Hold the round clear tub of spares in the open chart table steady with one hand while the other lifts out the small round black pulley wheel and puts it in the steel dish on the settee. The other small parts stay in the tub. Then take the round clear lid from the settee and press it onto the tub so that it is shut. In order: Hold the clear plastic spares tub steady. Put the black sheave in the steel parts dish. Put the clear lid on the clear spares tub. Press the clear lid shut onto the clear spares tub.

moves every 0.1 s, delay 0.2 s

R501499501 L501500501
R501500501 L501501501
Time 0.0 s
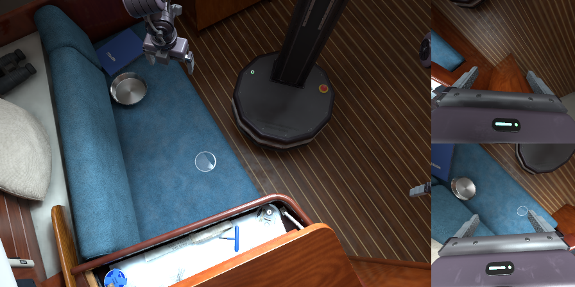C572 R464715379500600500596500474110e453620447 L643716279500600500596500474110e640673366

R501503501e500507499 L501503501e499503498
R501508502e500511500 L501508501e499508498
R501512502e500516500 L501512501e499513498
R501515501e501520500 L501515500e499516498
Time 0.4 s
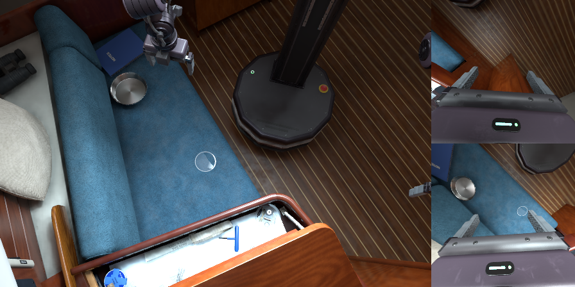C572 R464717379500600500596500474110e454621447 L643718279500600500596500474110e640674366

R500518501e501524499 L500519501e499518498
R500522501e501526499 L500523501e498519498
R501524501e501527499 L501525501e498520499
R501522501e501526499 L501523501e498520498
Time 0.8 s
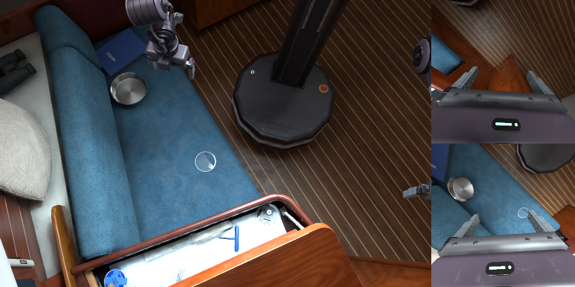C572 R464725379500600500596500474110e454629447 L643726279500600500596500474110e640681366

R501520502e501524500 L501520501e499519498
R501519502e501523500 L501518500e499519498
R501519501e501523499 L502519500e499519498
R501517500e500523499 L501519501e500519498
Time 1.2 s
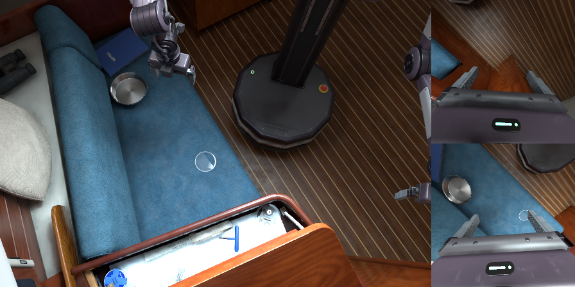C572 R464735379500600500596500474110e454639447 L643736279500600500596500474110e639690366

R501518501e501523499 L501519501e500519498
R501519502e500523500 L501518501e500519498
R501519501e501523500 L501520501e499519498
R501518501e501523499 L501520501e499519498
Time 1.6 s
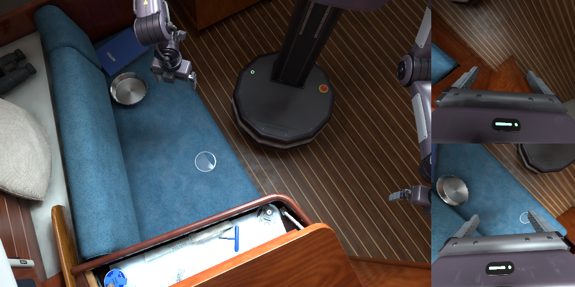C572 R464744379500600500596500474110e454648447 L643745279500600500596500474110e639699366

R500518501e500522499 L501519500e499519498
R500519501e501523499 L501519500e499519498
R501519501e501523500 L500519501e499519499
R501518502e501523500 L500518501e499519499
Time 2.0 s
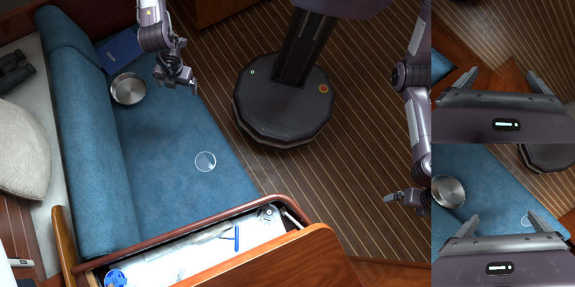C572 R464753379500600500596500474110e454656447 L643754278500600500596500474110e639708366

R501519501e501523500 L501519501e499519498
R501519501e500523499 L501519501e500519498
R500519501e500523499 L501520500e500519498
R500519501e500523499 L501520500e499519498
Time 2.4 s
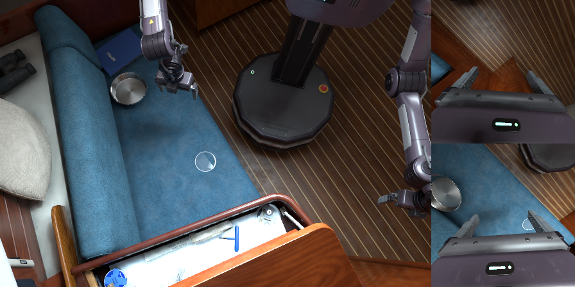C572 R464762379500600500596500474110e454665447 L643763279500600500596500474110e639717366

R501519501e501523499 L501519501e499519499
R501518501e501522500 L500519501e499519499
R501518501e500522500 L500518501e500519498
R501519501e500523499 L501520501e500520498
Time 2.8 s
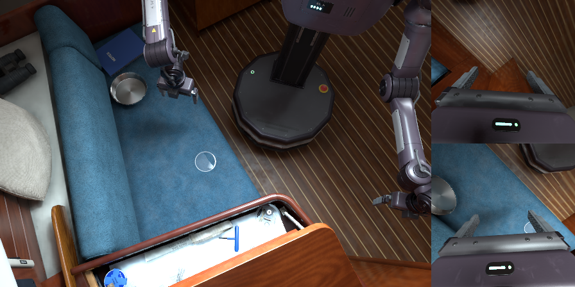C572 R464771379500600500596500474110e454674447 L643771279500600500596500474110e639725366

R501520501e501524499 L501520500e499520499
R500519501e501523500 L501520501e499519499
R500518501e500522500 L501518501e500518498
R501516501e500521500 L501517501e500519498
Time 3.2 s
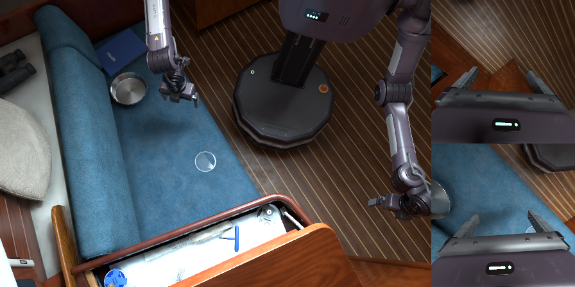C572 R464779379500600500596500474110e454683447 L643780279500600500596500474110e639735366

R501513501e500519500 L500514500e501519498
R501510501e500515500 L501511501e501515498
R500506501 L501506501e500508498
R500502501 Le499502499
